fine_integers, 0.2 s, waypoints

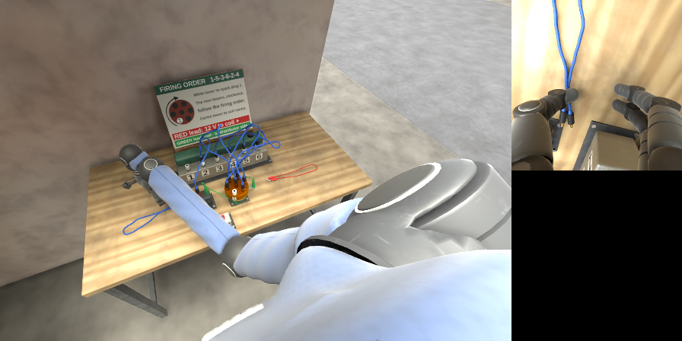R 836 -59 53, 2 -2 -100, 100 -2 2, 59, tips 0 -43 175, 15 38 175, -15 38 175. Base. Head -38 50. Camera 118 -51 900, 50 -40 -77, -62 -78 0
83556,-5888,5302,22171,21832,56,5857,0,-4276,17490,1517,3842,17466,-1517,3821,17471,0,0,0,-6688,8689

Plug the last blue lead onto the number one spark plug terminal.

83107,-1040,6369,22011,21669,371,6965,0,-4701,17534,1517,4529,17620,-1517,4533,17625,24,-6,-2,-6686,8690
